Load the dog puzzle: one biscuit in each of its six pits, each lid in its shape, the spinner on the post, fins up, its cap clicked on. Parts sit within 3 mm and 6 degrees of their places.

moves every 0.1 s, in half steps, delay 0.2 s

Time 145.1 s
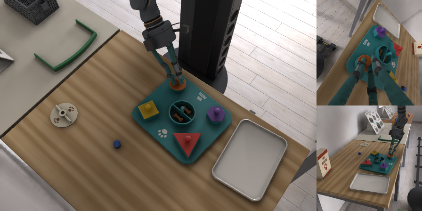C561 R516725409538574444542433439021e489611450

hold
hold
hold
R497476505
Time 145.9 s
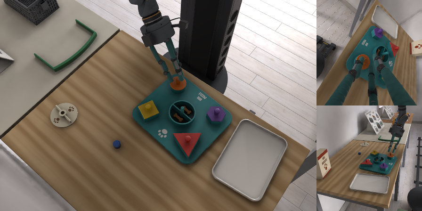C561 R514718409536575444542434438035e488606452

R429452486505526522500
R416456484503528523500
R407462481506530523500
R403472479511530522500
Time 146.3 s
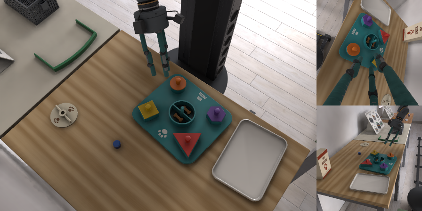C561 R500707407514580442539442429044e491591461

R401482481514528517500
R398490480516524510500
R394496479515520506500
R393500477513518500500
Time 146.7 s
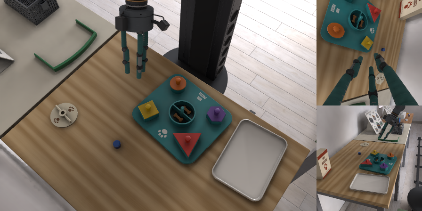C561 R479702403492586449530453417044e490585465

R393502480510516497500
R391502481506512495500
R389506482501510492500
R394514481497508487500
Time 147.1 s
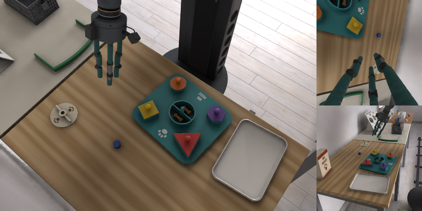C561 R456701398487590459519462410044e480587463

R400526479494506484500
R407542478490504485500
R414554480488502489500
R421564483487502490500
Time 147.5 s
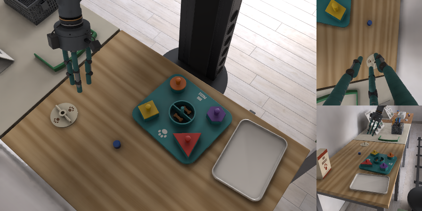C561 R434706394495591458510459409044e465600464

R432568484485502491500
R446558488485500494500
R462540492487500497500
R482520497492502499500
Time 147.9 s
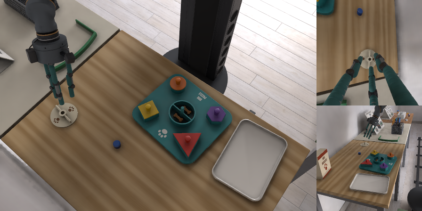C561 R418719391502587451505451413044e450619463

hold
hold
hold
hold
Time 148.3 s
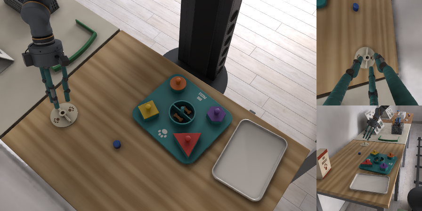C561 R414723390503584446504446416044e446628464

hold
R501518489
R502536477
R501538473
R499530480
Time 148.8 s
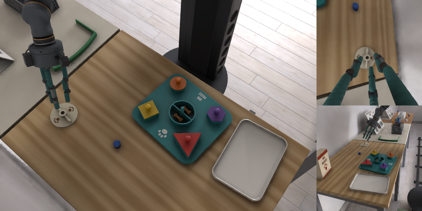C561 R414724389503584446504446416044e447629464

R501524486
R500522487500500500460
R501516492500500500460
R499510496500500500460
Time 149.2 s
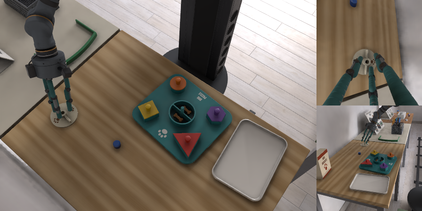C561 R414731385503584447504446416044e446636459

R500502500500500500462
hold
R498500501
hold
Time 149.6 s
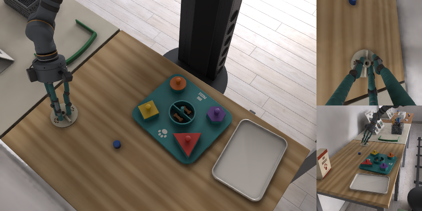C561 R415734383503585447504447416031e446638458

hold
hold
hold
hold
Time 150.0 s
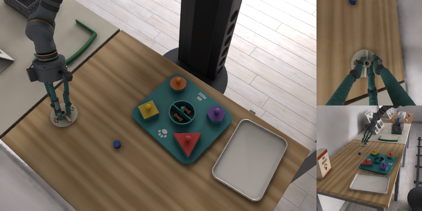C561 R414734383503585447504447416030e446638458

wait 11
R504476499
R514450499501500502500
R544442500506500501500
R574448498508500501500
R593454496510498500500e555432491
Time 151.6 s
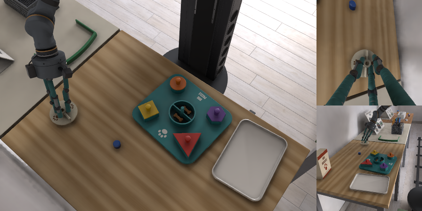C561 R417727383502585447504447415030e447633458

R598460497509498498500
R601468497509498498500
R600472495509498498500
R603482496510498500500
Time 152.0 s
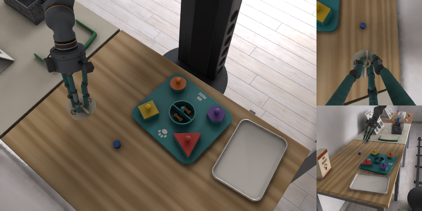C561 R436718383502588452505452413030e458618458

R606488496508500501500
R606490496506500501500
R604490497
R604490497503498500500
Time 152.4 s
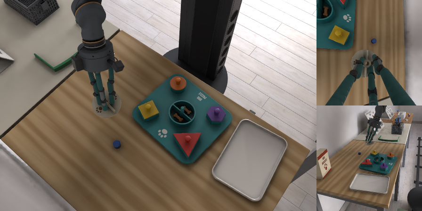C561 R458714382502590457505457410030e471607454

R603492496
R604494494498500501500
R604496494496500501500
R604498497493498501500
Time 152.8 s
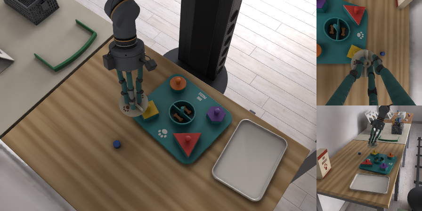C561 R481712381502591458506457410030e484600450

R603500496490498498500
R600506495489498496500
R596508496491498495500
R576508497492498496500
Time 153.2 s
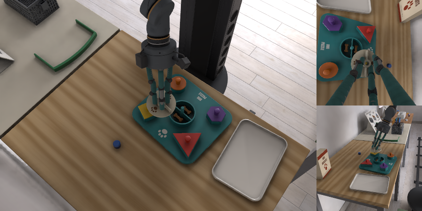C561 R504712380502588452506452412030e498599449

R551504496493498498500
R526502497
R509500498
hold
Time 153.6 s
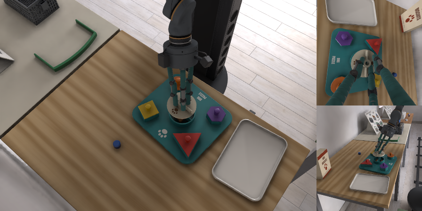C561 R518713379504585447507447415030e508603453

hold
hold
hold
hold
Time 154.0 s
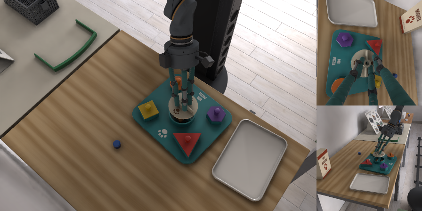C561 R518713379504585447506447415030e509604453

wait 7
R500510500500496500500
R498518501500494500500
R501520502
R501516502
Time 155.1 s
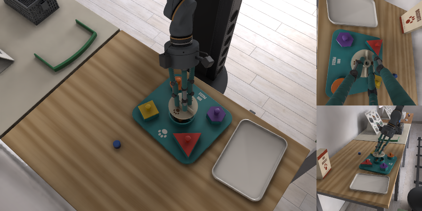C561 R518714379505585447507447415030e509605453

R500518500
R500522500
R500526500
R502526499
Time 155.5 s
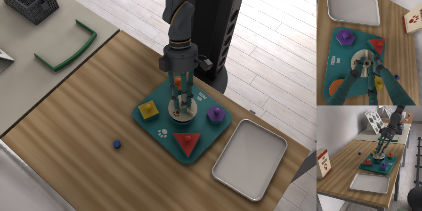C561 R518718379506585447509447416030e509610455

R502522499
R500516500
R500508500
hold
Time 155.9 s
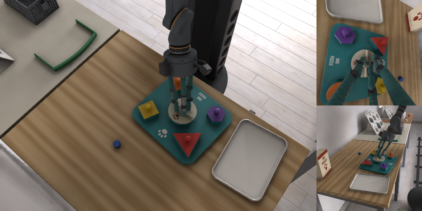C561 R518724379506585448509447415030e510616455

hold
hold
hold
hold
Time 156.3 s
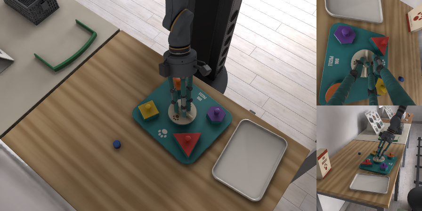C561 R518724379506585447509447416030e510617456

R500502500502500499513
hold
hold
hold
hold
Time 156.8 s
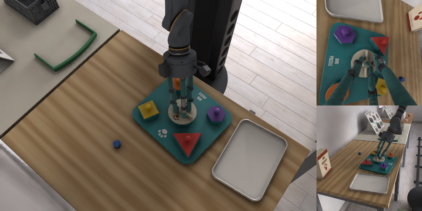C561 R518725379506585448509447416041e510617455

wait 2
R499474506
R494446508498502501500
R476428499494510499500
R456428487489520496500
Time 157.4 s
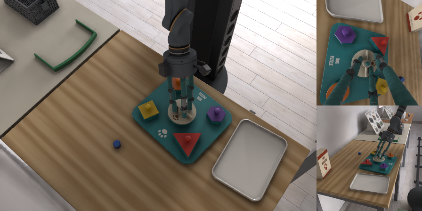C561 R518723379506585448509447415043e509615456

R436438475486528496500
R426452470485532497500
R428472469485534497500
R432486471487534497500
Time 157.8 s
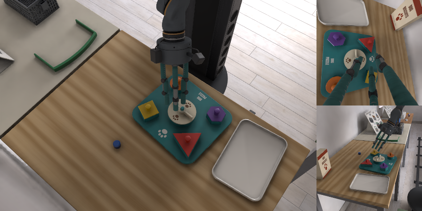C561 R510708377500581441496441419043e506604459

R433494472493536498500
R433502472496536498500
R436510473498536501500
R440518477501536504500
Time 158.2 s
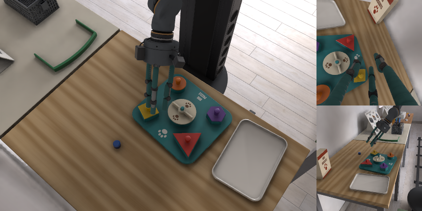C561 R494703371486576436475435428043e503603456

R444532479502536506500
R441548479501534507500
R442564478501530507500
R448576481501524507500
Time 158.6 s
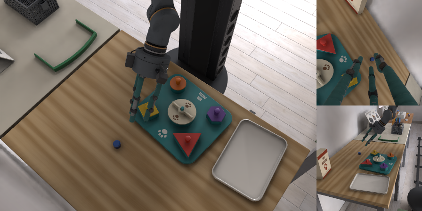C561 R481708366469576442457435437043e501605444

R463568487502516506500
R477550491501510504500
R491526495500506503500
R497508500498502501500
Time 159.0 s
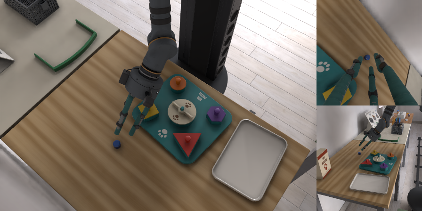C561 R470722362456575450449434445043e500619432

hold
hold
R490516488
R481530477
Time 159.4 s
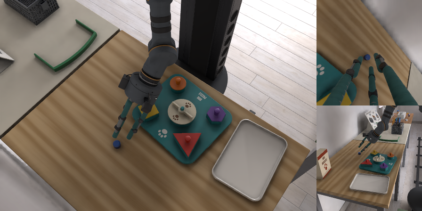C561 R468725361454574451449433447043e500622430

R479532478
R483526483
R486522486
R487518487498500501460
